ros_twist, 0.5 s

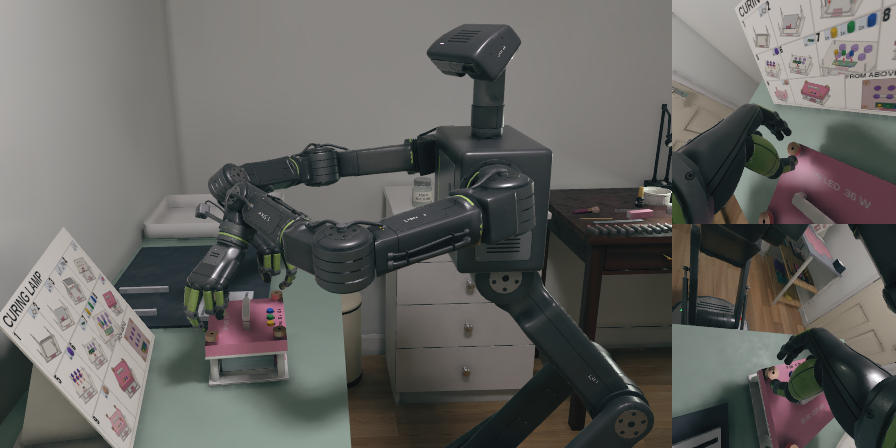R 456 27 135, 1 1 -100, -81 58 -1, 32, tips 15 23 125, 24 70 125, 6 70 125, -10 40 66, -21 39 60. L 566 199 135, 0 0 -100, -58 -81 0, 32, tips 15 -23 124, 24 -70 126, 7 -71 125, -10 -41 66, -21 -39 60. Base. Camera 358 1273 661, -2 -95 -31, -100 3 -2

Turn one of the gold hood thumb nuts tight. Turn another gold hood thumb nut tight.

right_twist: {linear: {x: -0.004, y: -0.001, z: -0.010}, angular: {x: 0.00, y: 0.02, z: 0.00}}
right_gripper: {position: 0.032}
right_thumb: {thumb_x: 0.000, thumb_y: 0.000, thumb_z: 0.000}
right_index: {index_x: 0.000, index_y: 0.000, index_z: 0.000}
right_middle: {middle_x: 0.000, middle_y: 0.000, middle_z: 0.000}
right_ring: {ring_x: 0.000, ring_y: 0.000, ring_z: 0.000}
right_little: {little_x: 0.000, little_y: 0.000, little_z: 0.000}
left_twist: {linear: {x: -0.004, y: 0.002, z: -0.009}, angular: {x: 0.00, y: 0.00, z: 0.02}}
left_gripper: {position: 0.033}
left_thumb: {thumb_x: 0.000, thumb_y: 0.000, thumb_z: 0.000}
left_index: {index_x: 0.000, index_y: 0.000, index_z: 0.000}
left_middle: {middle_x: 0.000, middle_y: 0.000, middle_z: 0.000}
left_ring: {ring_x: 0.000, ring_y: 0.000, ring_z: 0.000}
left_little: {little_x: 0.000, little_y: 0.000, little_z: 0.000}
cmd_vel: {linear: {x: 0.000, y: 0.000}, angular: {z: 0.000}}
